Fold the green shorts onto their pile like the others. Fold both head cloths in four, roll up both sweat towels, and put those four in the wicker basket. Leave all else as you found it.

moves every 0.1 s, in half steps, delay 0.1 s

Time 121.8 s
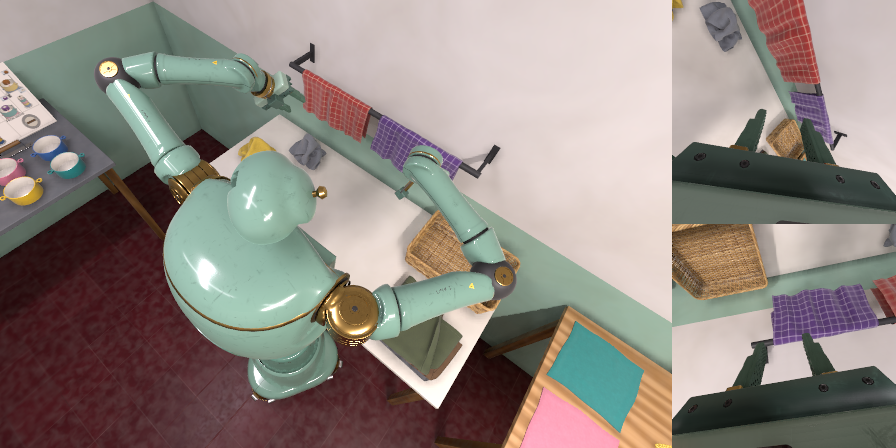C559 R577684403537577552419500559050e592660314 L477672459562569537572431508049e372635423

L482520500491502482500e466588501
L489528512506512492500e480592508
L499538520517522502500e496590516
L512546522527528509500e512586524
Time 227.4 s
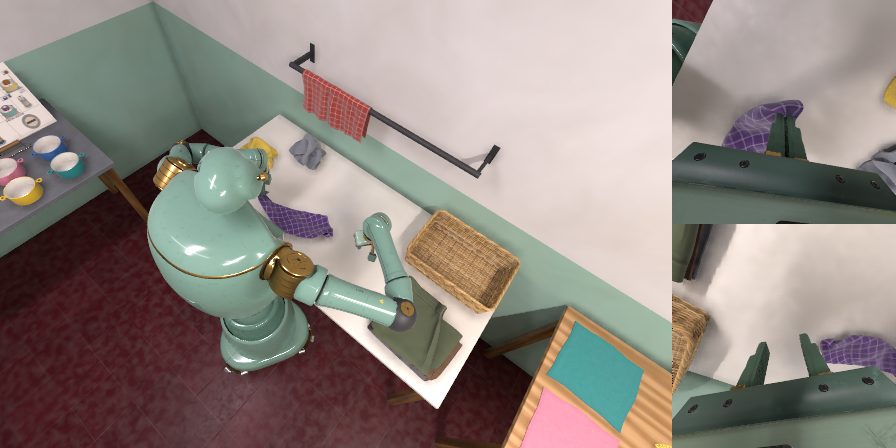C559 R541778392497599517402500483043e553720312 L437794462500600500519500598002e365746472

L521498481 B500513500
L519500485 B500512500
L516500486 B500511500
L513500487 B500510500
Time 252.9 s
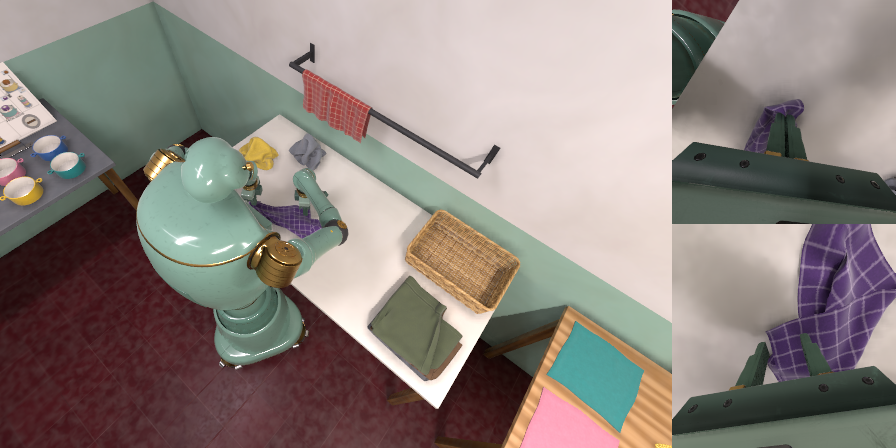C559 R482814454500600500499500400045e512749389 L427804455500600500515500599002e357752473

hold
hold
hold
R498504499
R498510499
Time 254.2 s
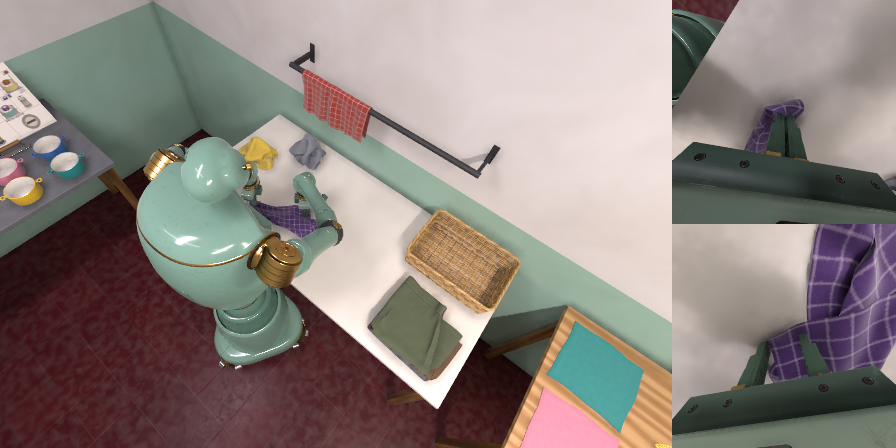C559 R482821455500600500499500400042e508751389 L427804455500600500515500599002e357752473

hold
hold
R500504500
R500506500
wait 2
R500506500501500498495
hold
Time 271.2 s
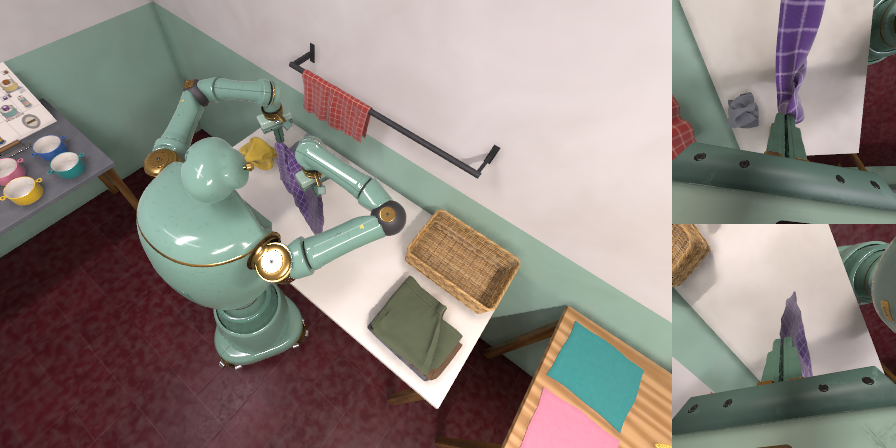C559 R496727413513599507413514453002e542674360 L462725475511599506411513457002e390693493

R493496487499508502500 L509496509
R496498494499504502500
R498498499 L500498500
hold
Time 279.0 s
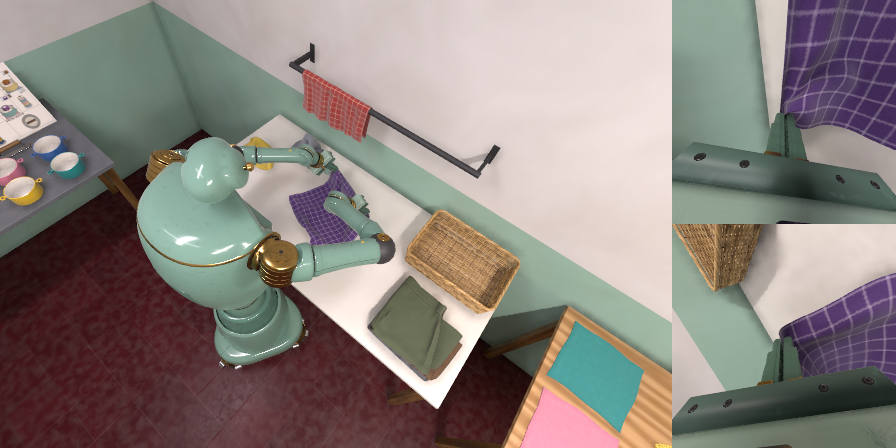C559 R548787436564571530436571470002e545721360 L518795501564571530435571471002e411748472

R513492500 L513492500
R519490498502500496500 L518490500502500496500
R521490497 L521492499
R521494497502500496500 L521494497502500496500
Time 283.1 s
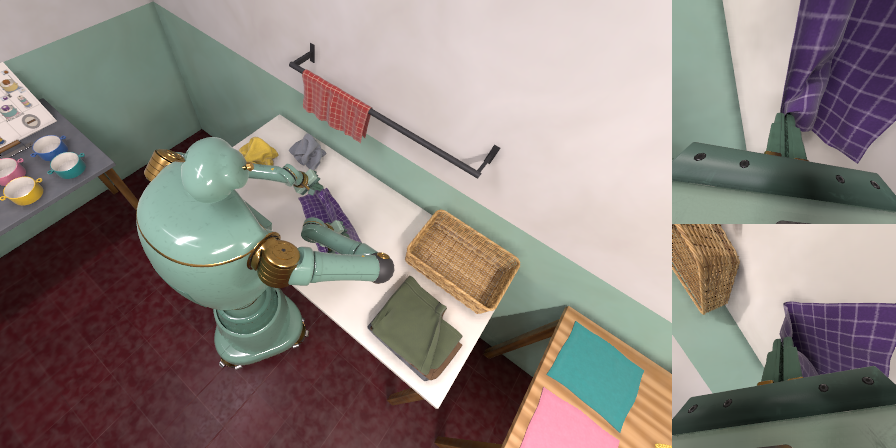C559 R525795408561573529433568469002e544732349 L500800475561574529433568469002e393761467

R476520486499500502500 L480514490499500502500
R477520488499500502500 L483512489
R479522489499500502500 L484514492499500502500
R479522489499500502500 L484516492498500504500
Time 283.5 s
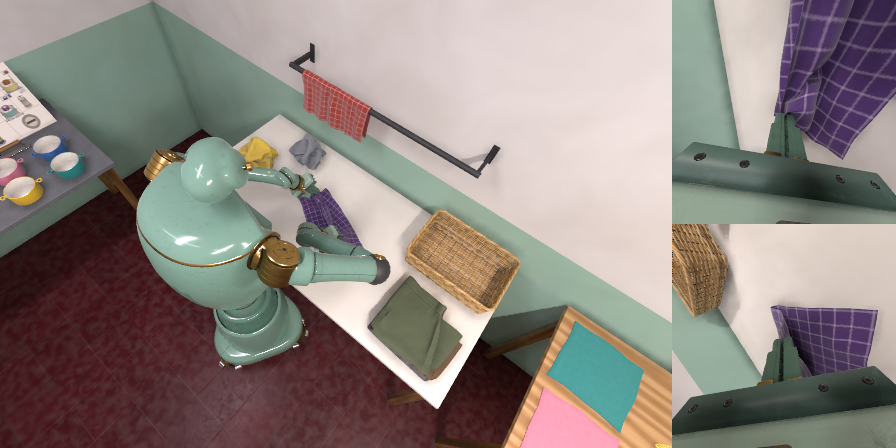C559 R521799406561574528433567469002e543735349 L496803473561574528433567469002e391762466

R478522491499500502500 L484516492
R479522492499500502500 L484516492499500502500
R482524491499500502500e494512508 L484516492
R484524492499500502500 L486516493499500502500
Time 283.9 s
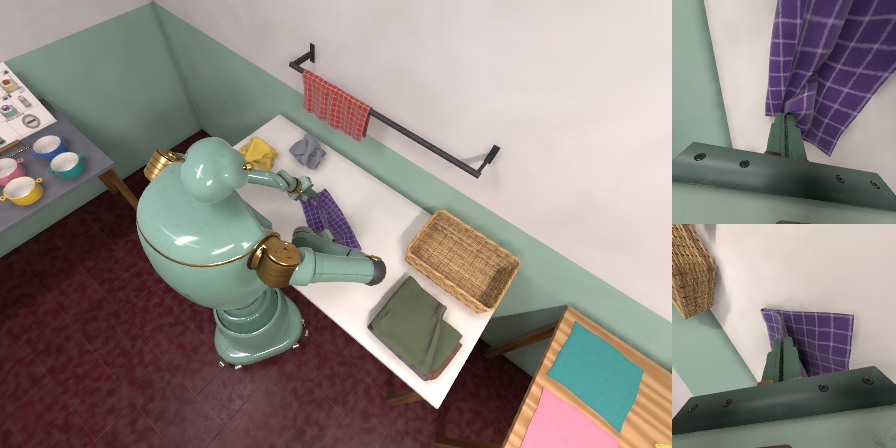C559 R516805403559576527431566468002e540740351 L492807471559576528431565468002e387764465

R486520493 L487514495
R488518494499500502500 L488512496499500502500
R493512496 L493508496
R496506498 L496504498
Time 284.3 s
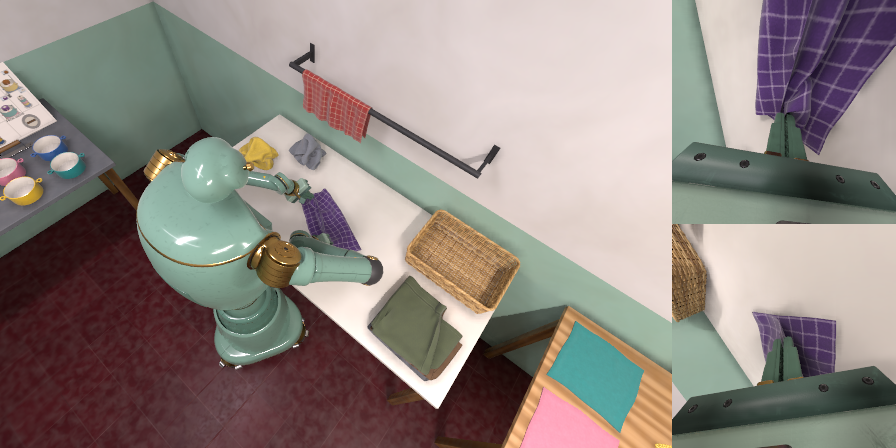C559 R513809402559576527431565468002e539742352 L490810471558577527431564468002e386764465

L498502499
hold
hold
hold
R496502498 L500500500
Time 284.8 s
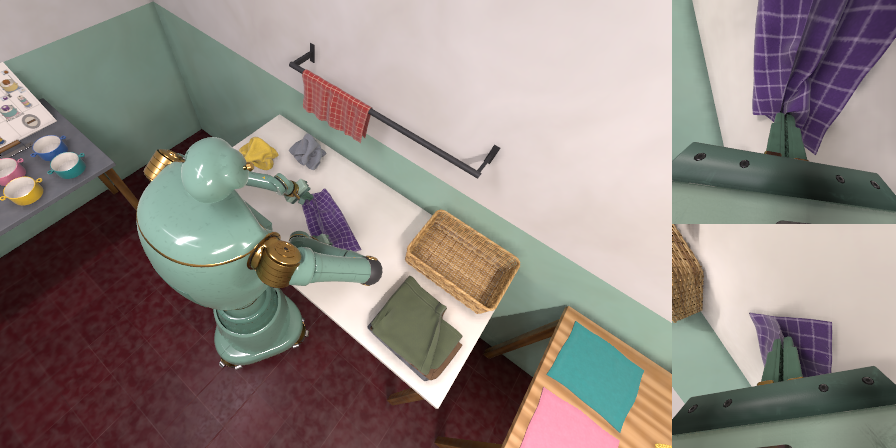C559 R513810402559576527431564468002e539743352 L490811470558577527431564468002e385764465

R493506496 L500502500
R492510494 L500506500
R490512493501500498500 L498508499
R487514491 L498508499
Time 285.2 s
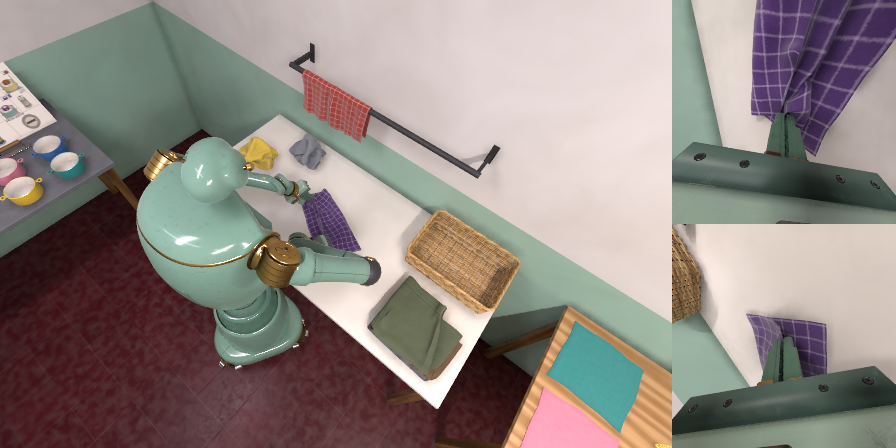C559 R511812401559576527431565468002e537745352 L490812470558577527431564467002e385765464

R487516491501500498500 L500508500
R488516494502500496500 L500510500
R488514494 L498510499
R491510495501500498500 L498506499
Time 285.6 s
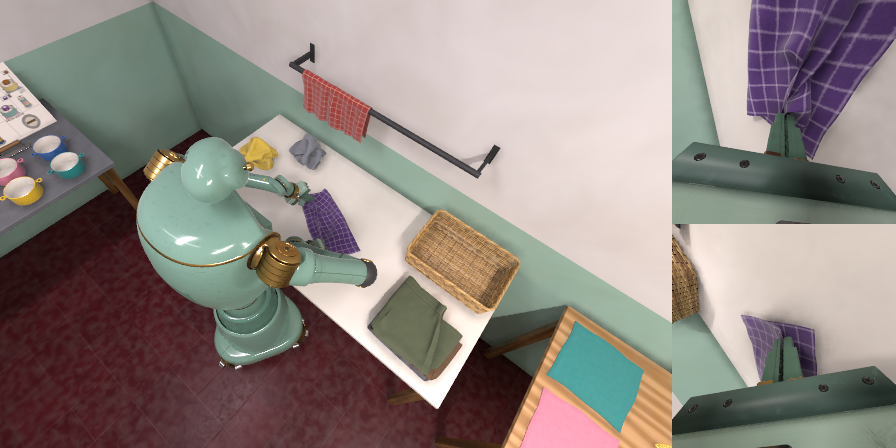C559 R508815399560575528432566469002e535749352 L490815470558577527431564468002e385765464

R496508496501500498513 L498502499500500500516
L500500500502500496500
R498498499500500500510 L500496500503500495521
R496494500499500502500 L496494498
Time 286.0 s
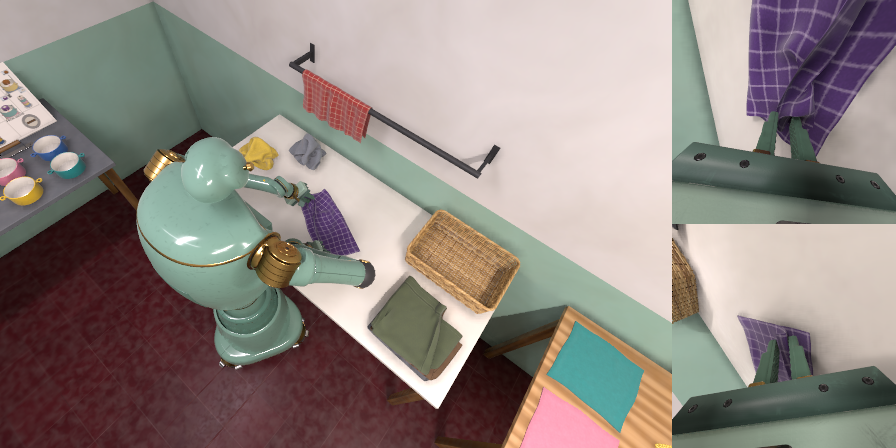C559 R507816399561574528433567469025e534750352 L490815470560575528432566468031e385765463

R493492496498500504505 L492492498499500502505
R486488493495500509500e506490501 L483488498495500509500
R477482488493500514500e511486501 L475482496493500514503
R472474488492500521500 L469474495490500520500
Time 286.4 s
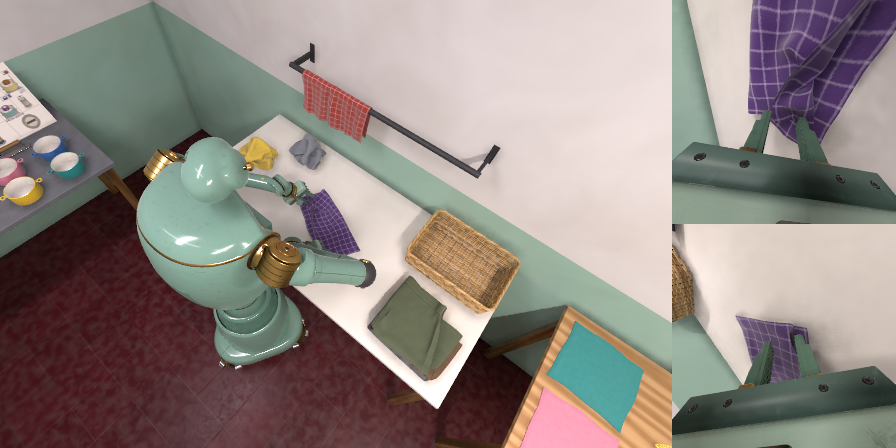C559 R505814398557578526429563467030e535749352 L487813470557578526429562467039e384765464

R472466488490500524504 L467464494490500524500
R480452490487500525500 L467452494488500528500
R489444495487500525500 L469448495486500527500
R496462498492500516500 L481464497491502518500
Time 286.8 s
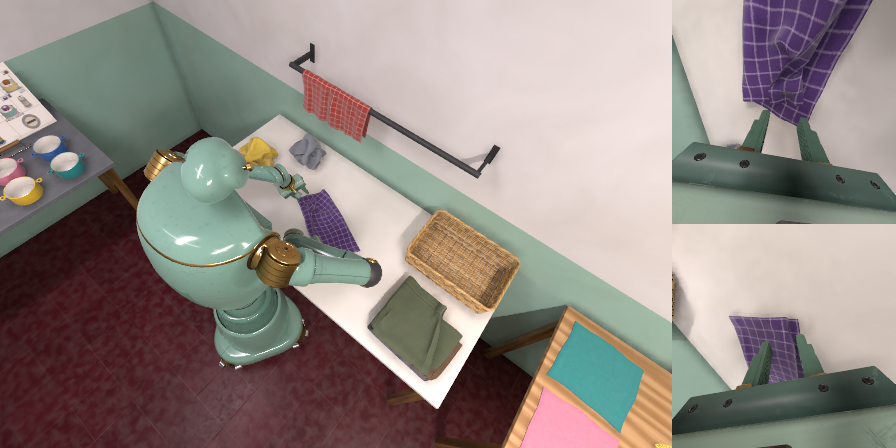C559 R500804395539590519418543462034e540741350 L479803469540590518419544462039e385759470

R500488500497500505500
R500498500
hold
hold
hold
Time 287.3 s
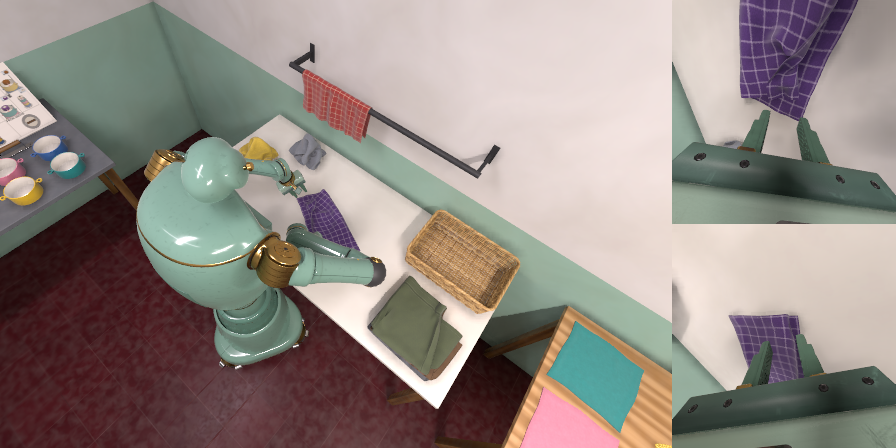C559 R500802395537591517417541461034e541740349 L478801469537591517417540462039e386758471

L502500501499500502500
L506500501498498504500
L509500500497500505500
L510502503498500508500
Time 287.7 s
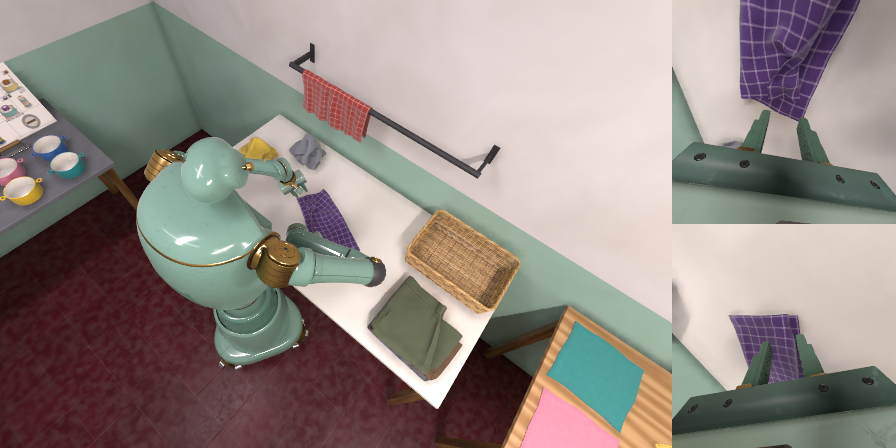C559 R500802395537591517417541461034e541740349 L479801469535592516416539461039e387758471

L512502504497500510500
L513504502495500511500
L513506502495500511497
L513506502495500511500
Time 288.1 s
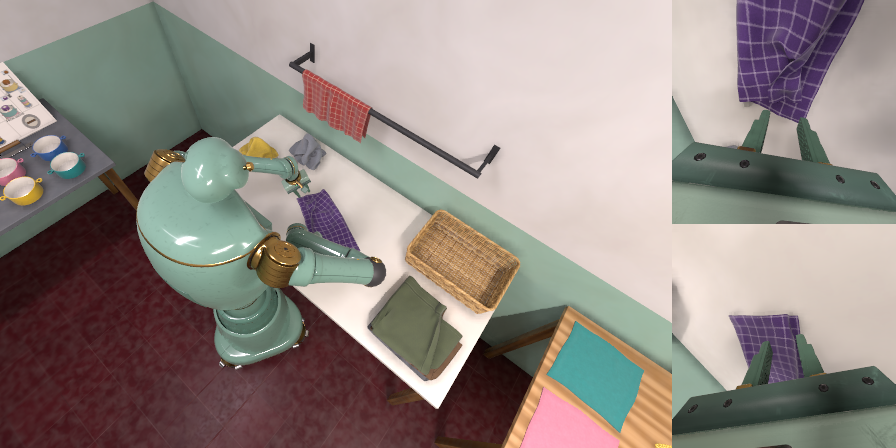C559 R500802395537591517417541461034e541740349 L482802470527596512413530460036e395757471

L511506501495500509500
L511506501495500509500
L511508501495500511500
L510508503496500512500
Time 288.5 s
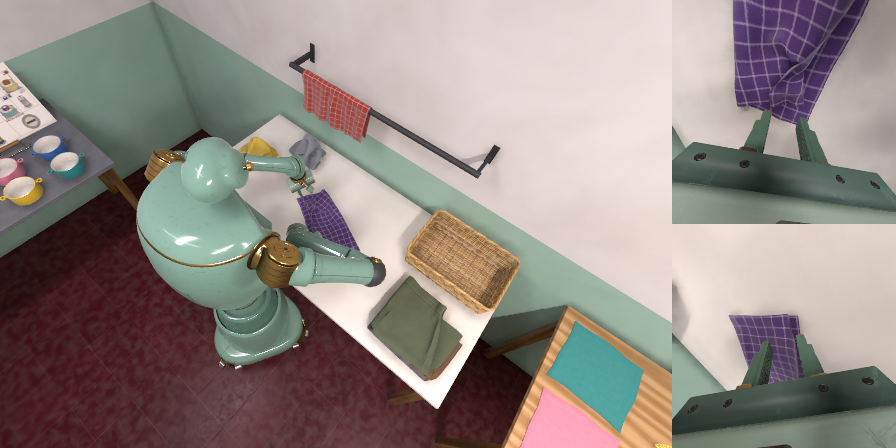C559 R500802395537591517417541461034e541740349 L485804470519598508411521459036e401755470

L510508503497500510500
L508510502495500509500
L509510500495500511500
L508512502495500509500
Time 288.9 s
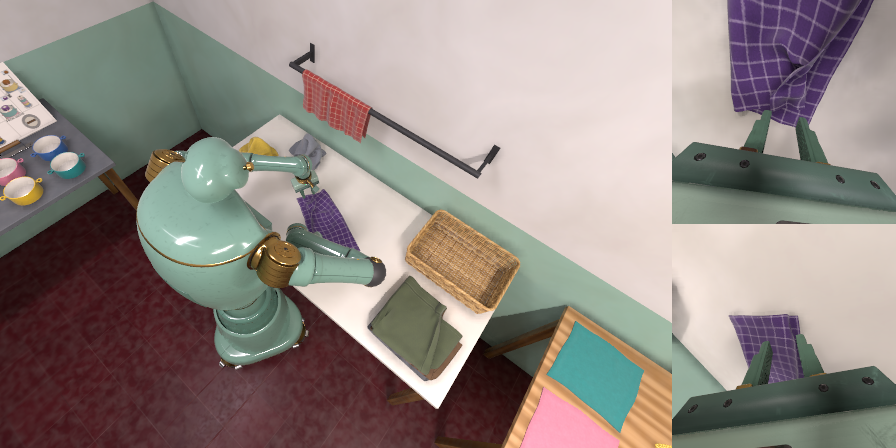C559 R500802395537591517417541461034e541740349 L487807470511599505410512458036e408754469

L507514499496500507500
L506518501496500507500
L508524502498500508500
L508528502499500506500
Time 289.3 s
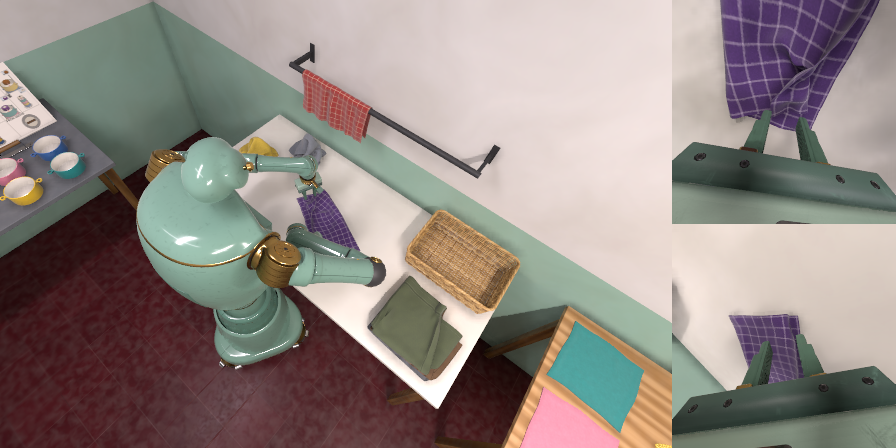C559 R500802395537591517417541461034e541740349 L489811471505600502409505458036e413753466

L506528501497498505500
L503524499497500505500
L502520501498500504500
L502514501499500502500
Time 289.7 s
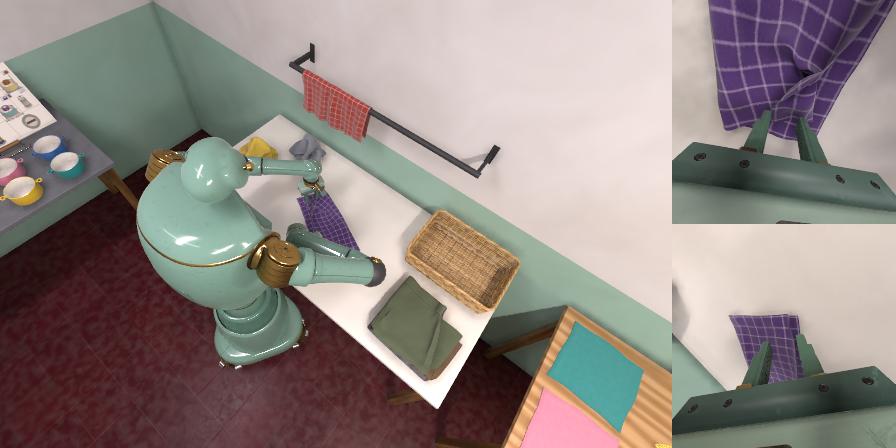C559 R500802395537591517417541461034e541740349 L490817471500600500409501458036e417753463

L503508499
L500502500500500500497
L497500501500500500508
hold
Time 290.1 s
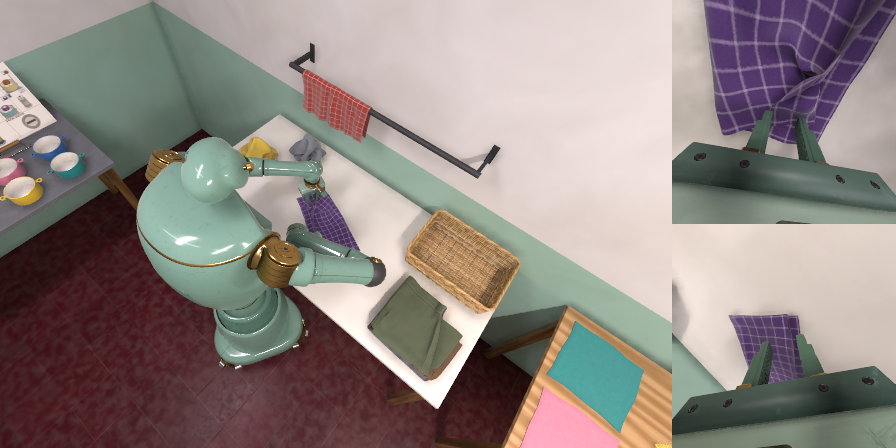C559 R500802395537591517417541461034e541740349 L490818471500600500409500458033e418753463

hold
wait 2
L501502498
L501504498
hold
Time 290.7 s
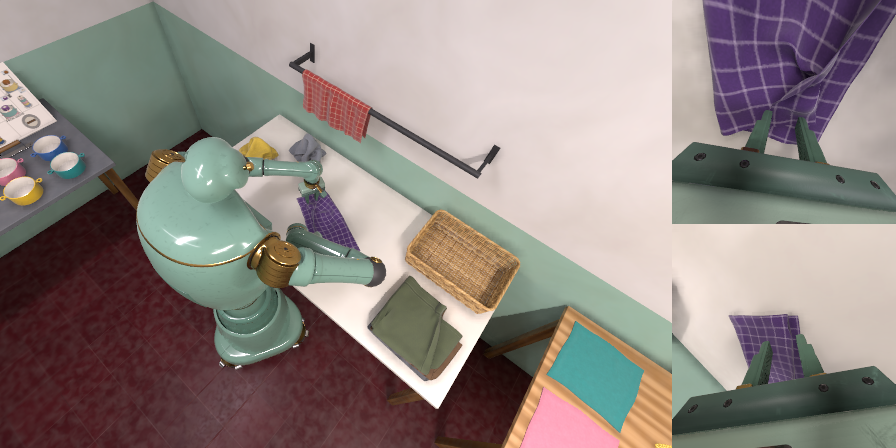C559 R500802395537591517417541461034e541740349 L490819471500600500409500458034e418753463

hold
hold
hold
L498500499500500500495
L496500498500500500490
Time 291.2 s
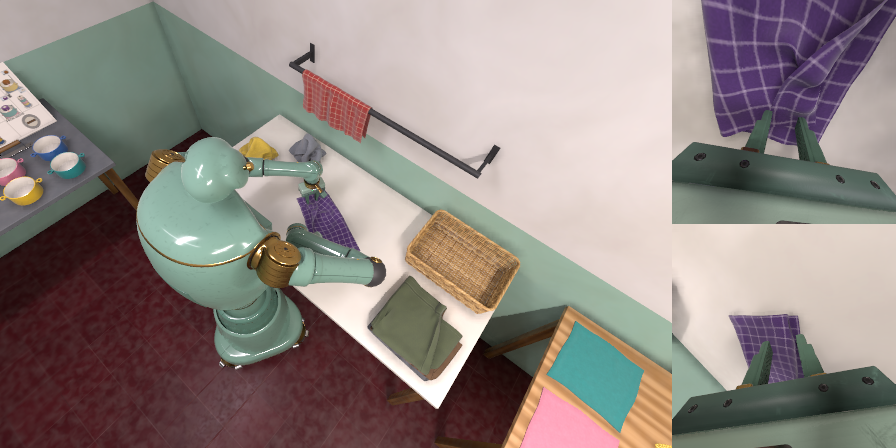C559 R500802395537591517417541461034e541740349 L490819471500600500409500458033e418753463

hold
L496498498500500500495
L496498498
L496500498500500500495
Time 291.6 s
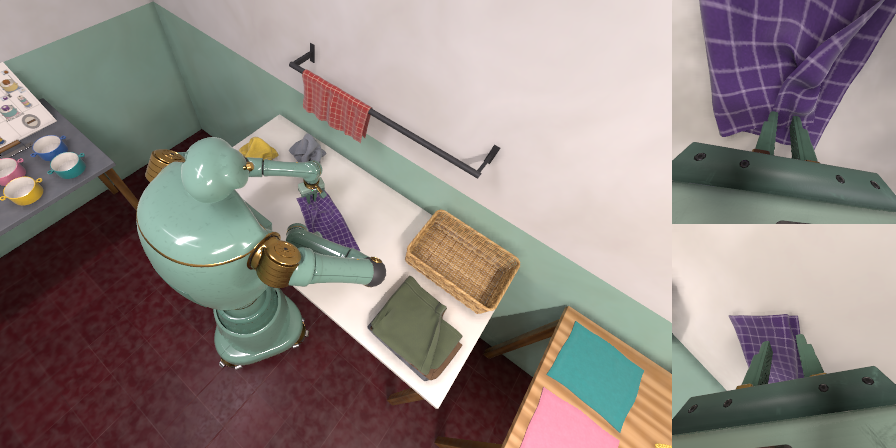C559 R500802395537591517417541461034e541740349 L489819470500600500409500458019e417753463

L496500498
L496498498500500500496
L496498498
L496500498500500500497
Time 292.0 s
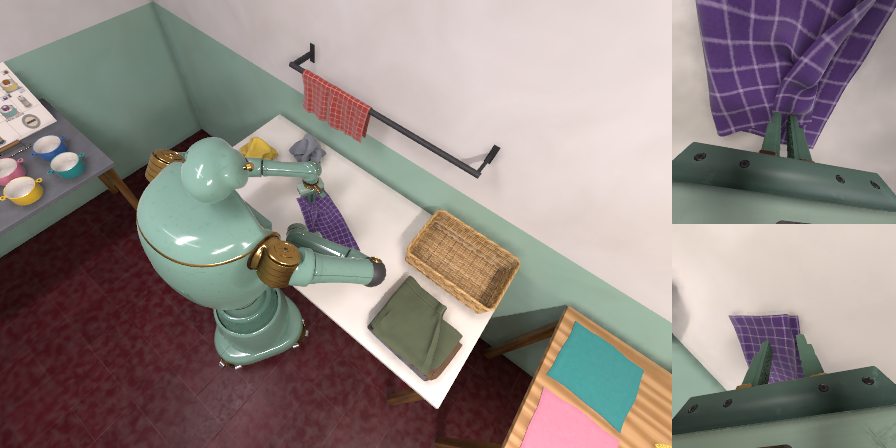C559 R500802395537591517417541461034e541740349 L489819470500600500409500458010e417753463

L496500498
L496500498500500500495
L496500498
hold
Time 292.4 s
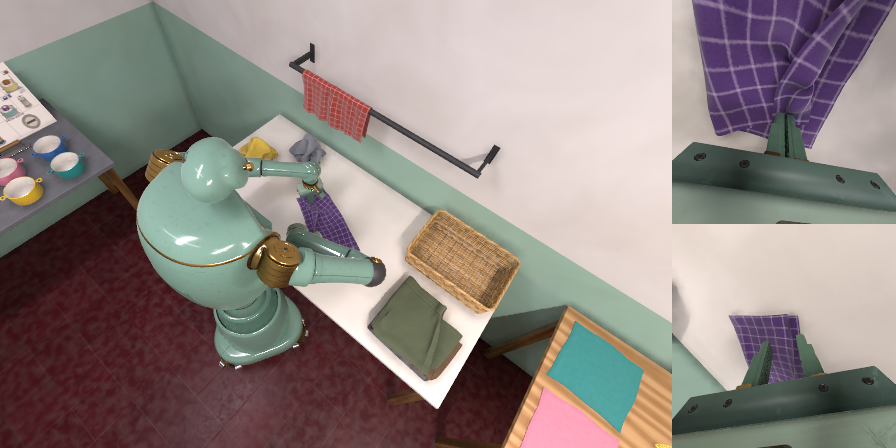C559 R500802395537591517417541461034e541740349 L488819470500600500409500458002e416754463

L498500499
hold
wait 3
L498494499502500496500
L496488500504500493500
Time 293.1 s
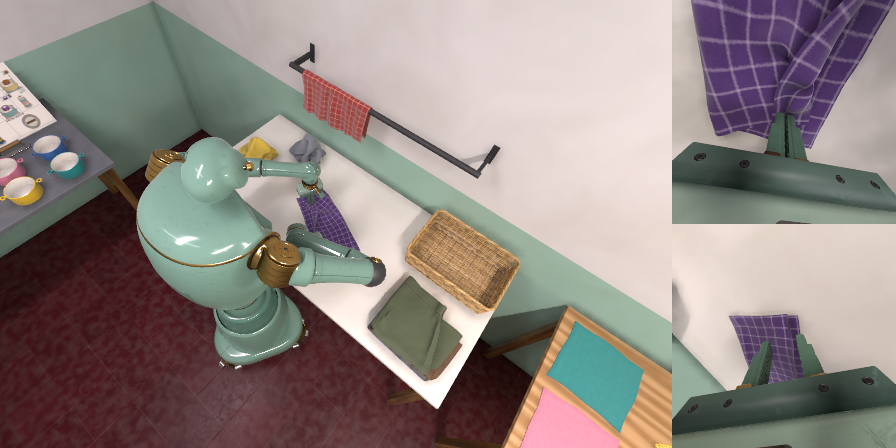C559 R500802395537591517417541461034e541740349 L488818470501600500409501458002e415754464

L494484499505500489500
L494482499506500488500
L495484497506500488500
L495486497505500491500
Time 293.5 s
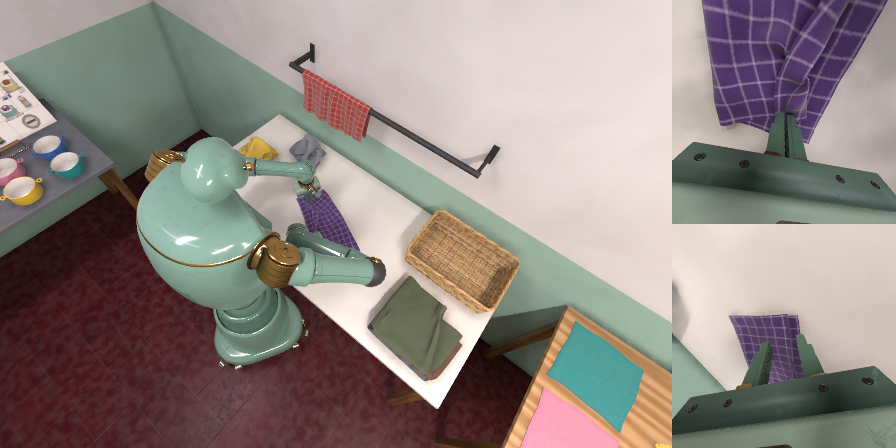C559 R500802395537591517417541461034e541740349 L487815470510599505410511458002e408756466

L496492498501500494500
hold
L500500500500500500500
hold
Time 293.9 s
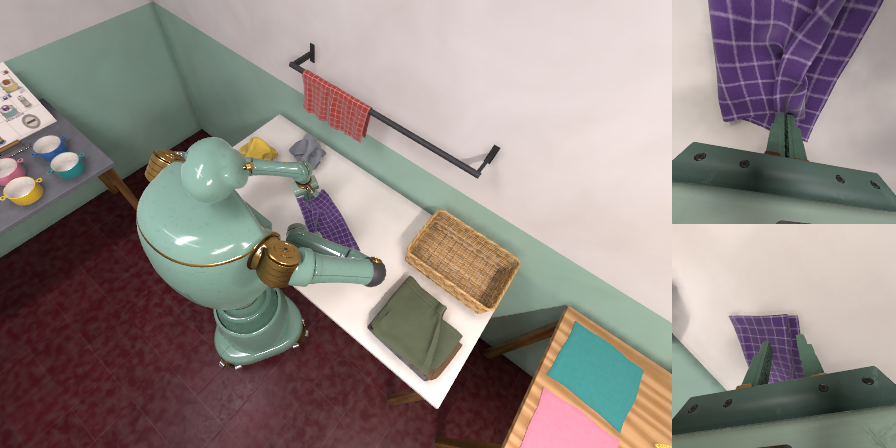C559 R500802395537591517417541461034e541740349 L486814469513599505410514458002e406756467

hold
hold
L499500502
L501500503
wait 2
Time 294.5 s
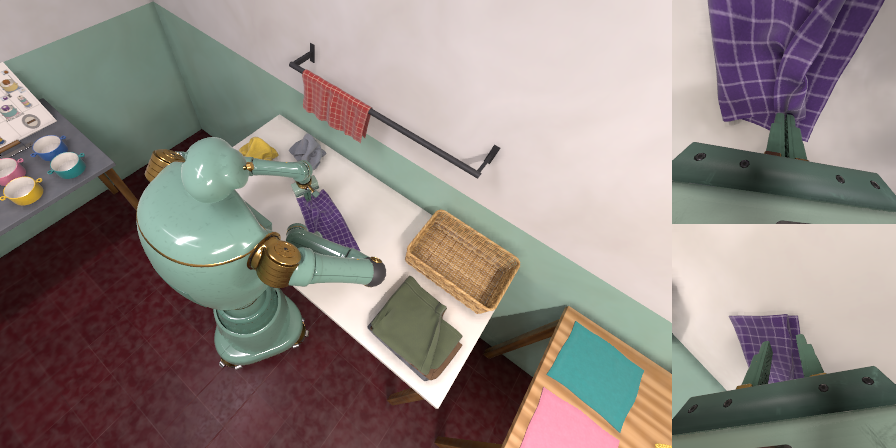C559 R500802395537591517417541461034e541740349 L486814470513599506410514458002e407756467

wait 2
L498496499501500498500
L497490501502500496500
L494484504505500491500
L493478505506500488500
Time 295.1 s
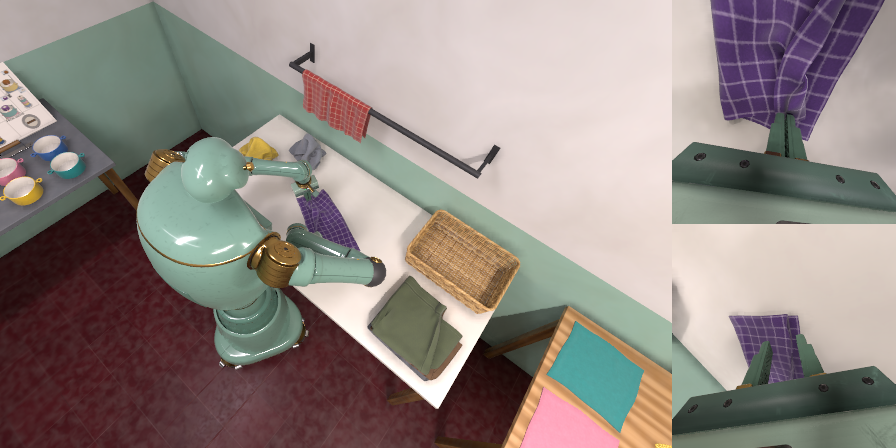C559 R500802395537591517417541461034e541740349 L486813470515599507411516458002e404756468

L491476504507500486500
L489480504506500483500
L487488507508500479500
L489494508510500480500
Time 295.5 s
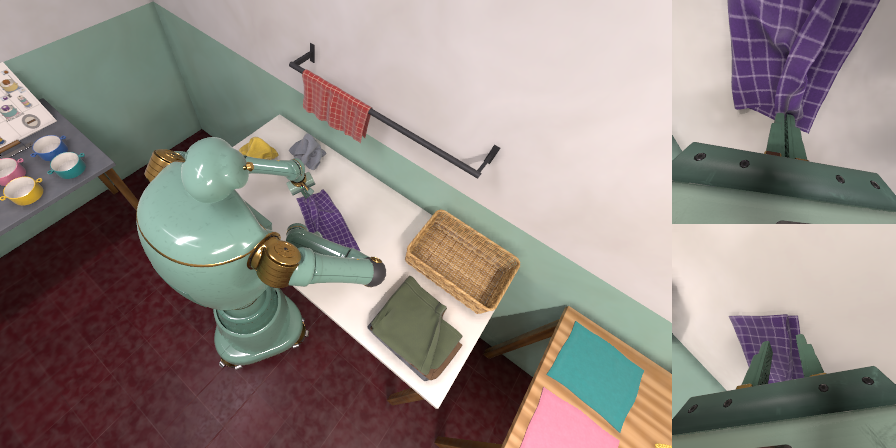C559 R500802395537591517417541461034e541740349 L484808472527596512413530460002e395758470

L488500505510500480500
L488502505510500480500
L488504505508500479500
L488506505507502481500
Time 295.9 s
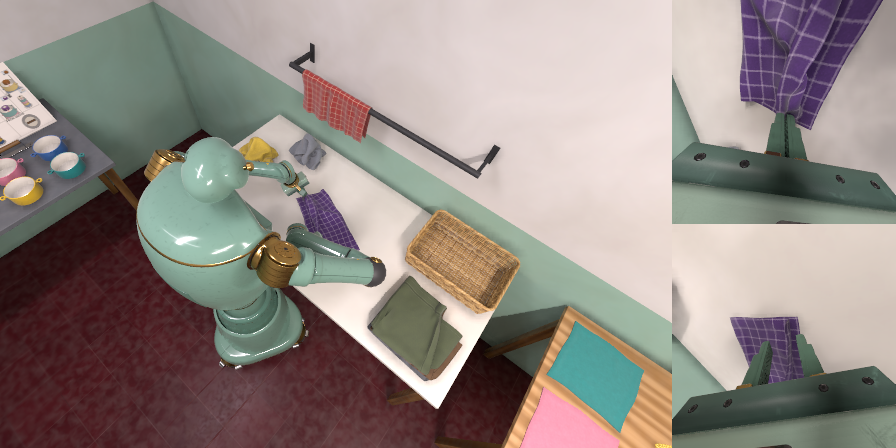C559 R500802395537591517417541461034e541740349 L482808473539590519418543462002e388760470

L488510505510502480500
L489512504510500480500
L492516503508498484500
L493518501506500488500
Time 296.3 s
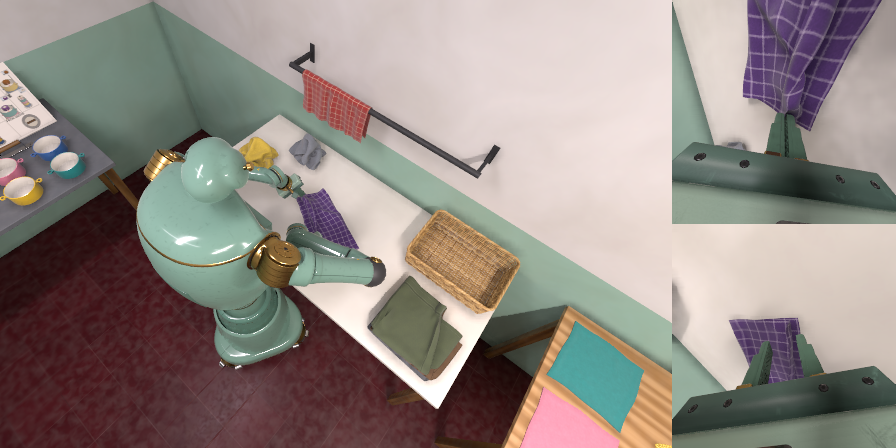C559 R500802395537591517417541461034e541740349 L479810474552582524425557466002e378762468

L496514500505500491500
L496508500502500492500
hold
hold
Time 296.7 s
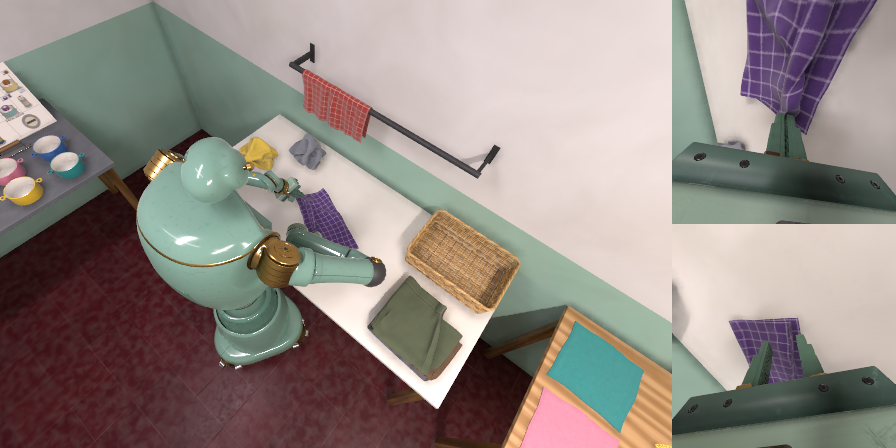C559 R500802395537591517417541461034e541740349 L478813474558577527430564468002e374763466

hold
hold
L500500500501500503500
L500502500499500506500
L501502498495500509500
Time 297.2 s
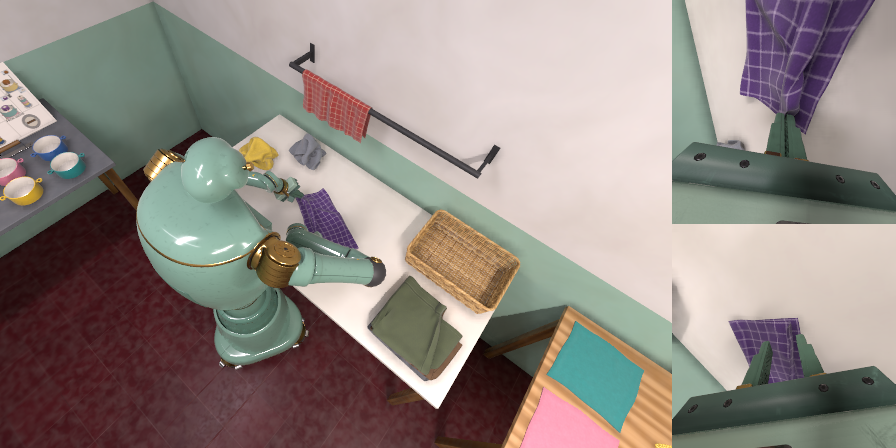C559 R500802395537591517417541461034e541740349 L478814474557578526429563467002e375763466

L499502497493500514500
L498502499491500518500
L500502500489500521510
L504502500488500523509
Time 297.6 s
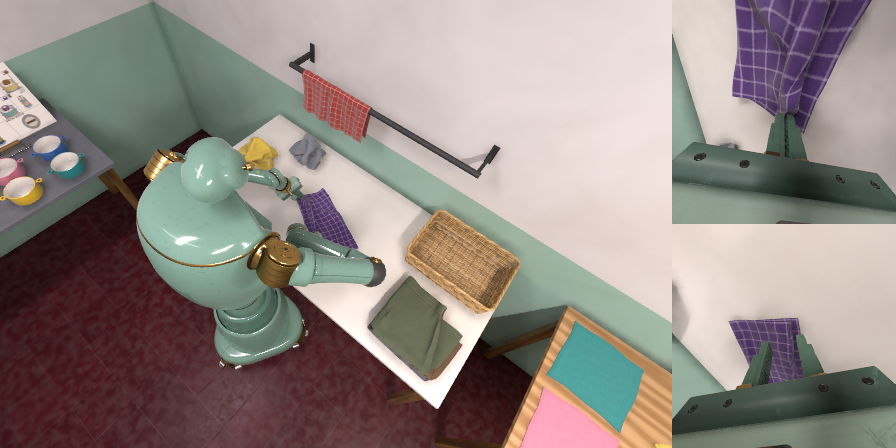C559 R500802395537591517417541461034e541740349 L478814474548585522423553464002e378762468

L506500501490500524510
L510498503490500524500
L512498504490500524511
L512500504488500523500
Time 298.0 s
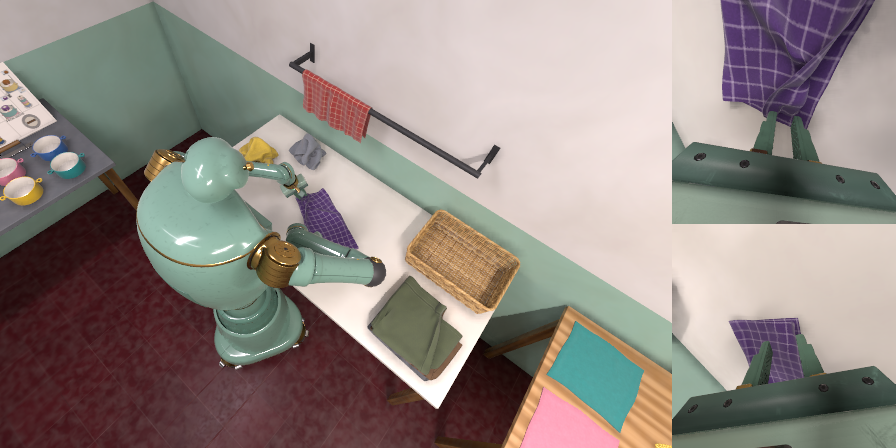C559 R500802395537591517417541461034e541740349 L480815475530595514414533461033e391759470

L513500505488498523510
L513500505491498522500
L513502502491500522505
L510506498490500520500
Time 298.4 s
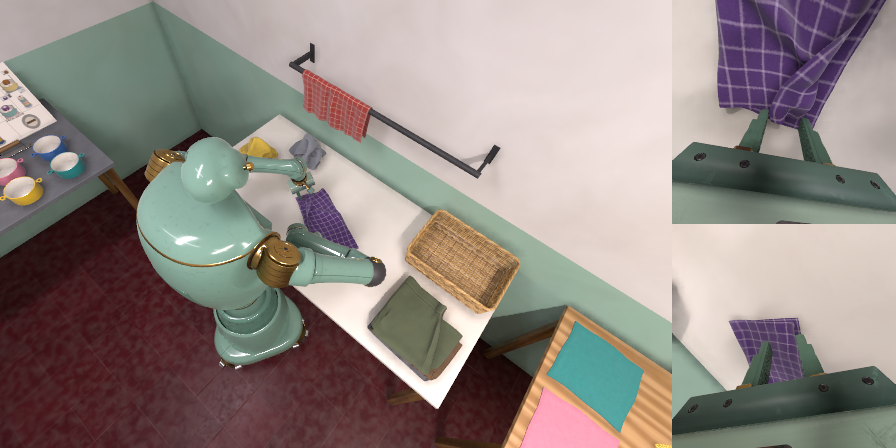C559 R500802395537591517417541461034e541740349 L483815475512599506410514458048e404755469

L509506496492500516500
L506506496496500512500
L503504499499500506500
hold
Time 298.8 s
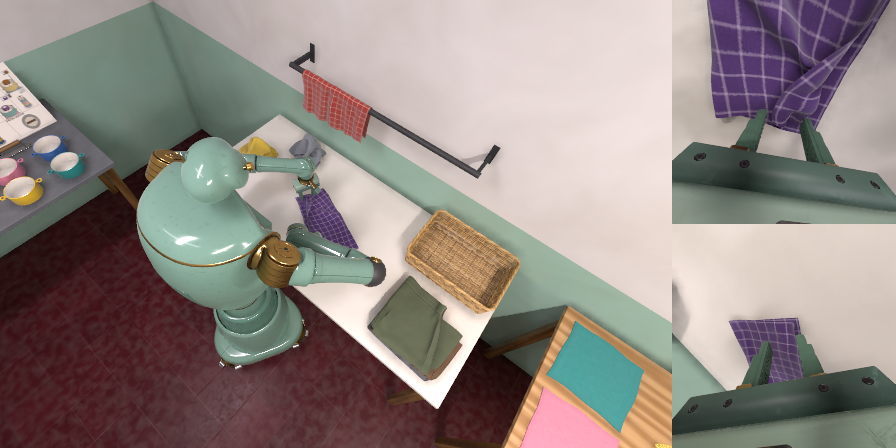C559 R500802395537591517417541461034e541740349 L485817475503600502409503458048e411753467

L498500499500500500503
hold
hold
hold
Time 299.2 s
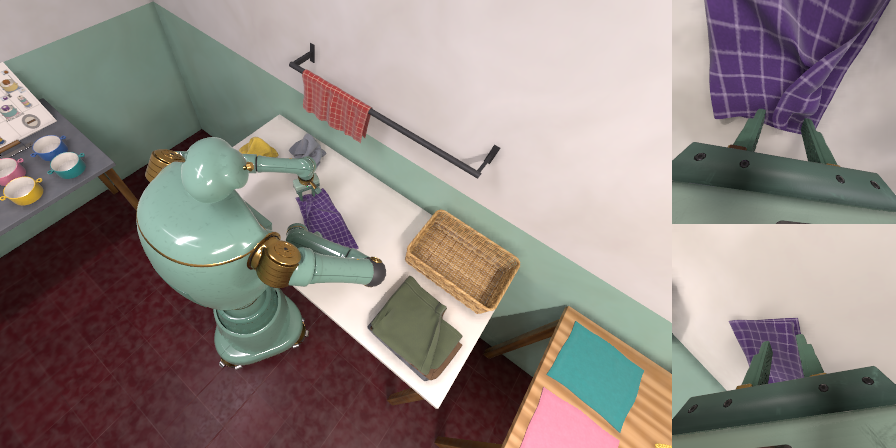C559 R500802395537591517417541461034e541740349 L485817475503600501409503458051e411753467

hold
hold
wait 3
L499500497
L500500496
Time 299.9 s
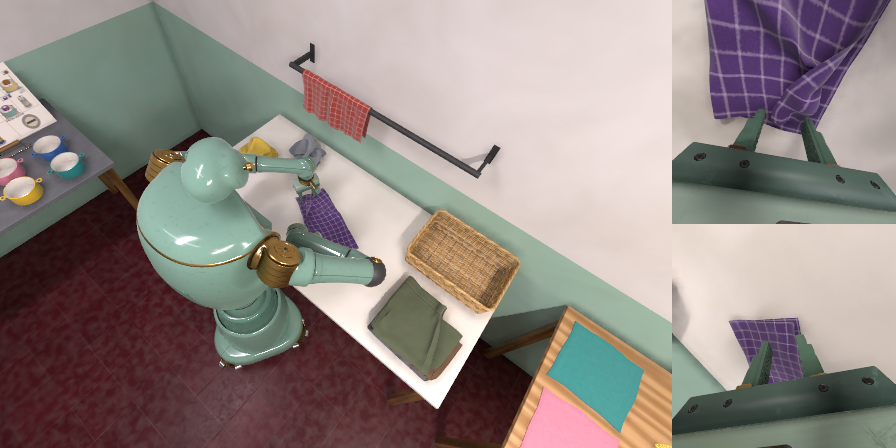C559 R500802395537591517417541461034e541740349 L485817475503600501409503458051e411754467

L497500492499500502500
L494502490498500504500
L493502487498500504500
L489502486498500504500
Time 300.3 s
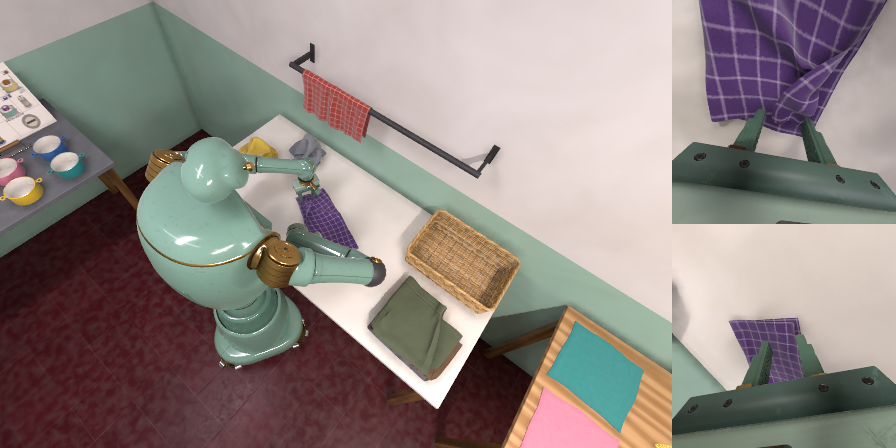C559 R500802395537591517417541461034e541740349 L484817473501600501409501458051e411754467

L487500487
L486500488
L485500490
L482500491500500500497
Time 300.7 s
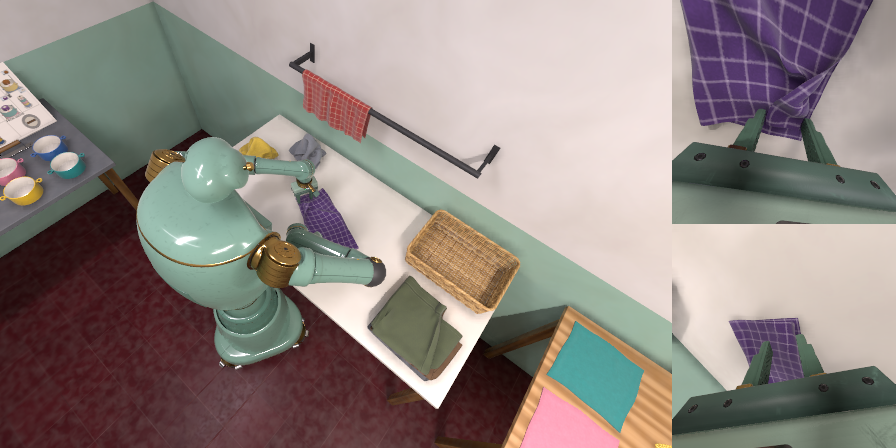C559 R500802395537591517417541461034e541740349 L481818470500600500409500458051e408755467

L481498493
L480498495
L480500495
L481500493
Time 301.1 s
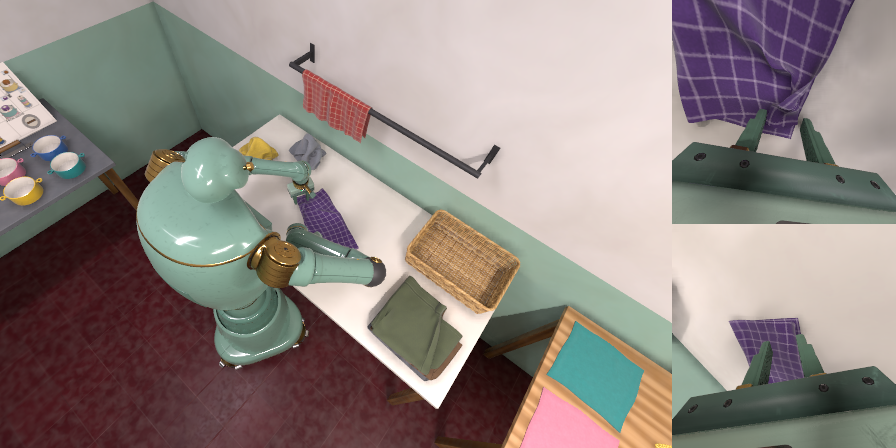C559 R500802395537591517417541461034e541740349 L478817469500600500409500458048e405756468

L481500493
L481500493499500502503
L480500495
L483498494
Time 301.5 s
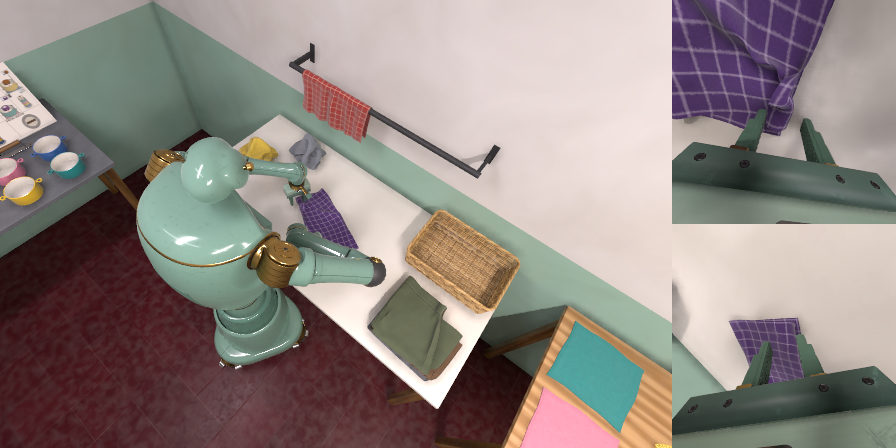C559 R500802395537591517417541461034e541740349 L473818467500600500409500458051e400757469

L483498494
L480498495
L480498495
L482500495
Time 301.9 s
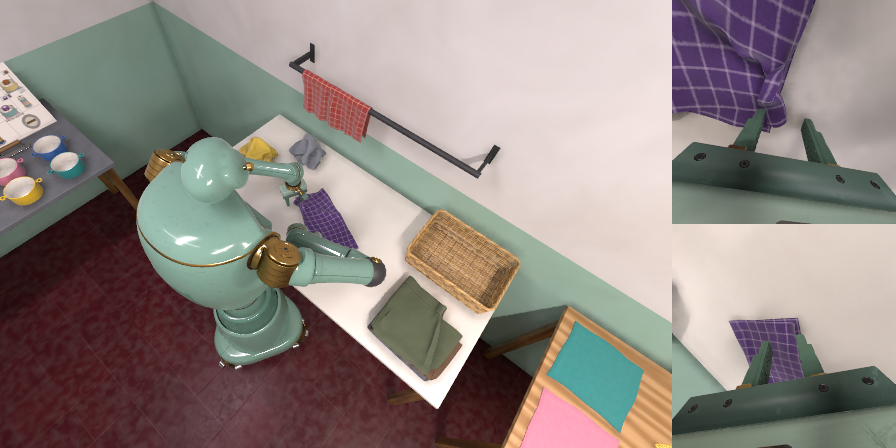C559 R500802395537591517417541461034e541740349 L469817466500600500409500458051e396757470

L486500497
L488498496
L492500498
L494500499
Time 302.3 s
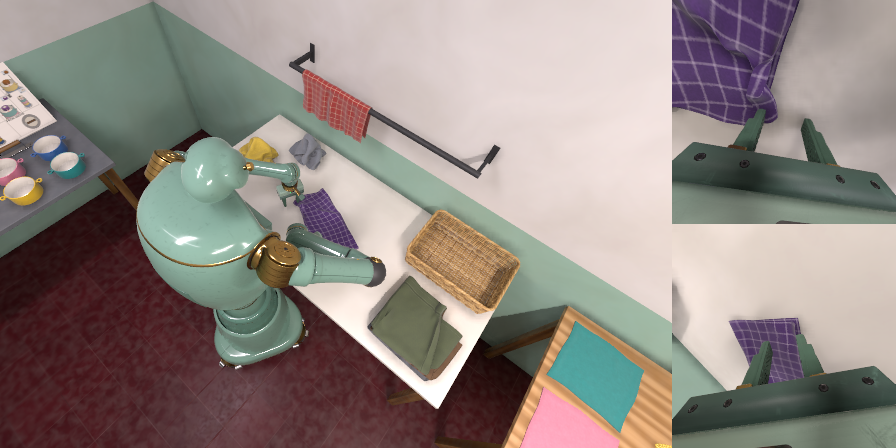C559 R500802395537591517417541461034e541740349 L466817465500600500409500458051e393758471

hold
hold
hold
L501494498
L500490500
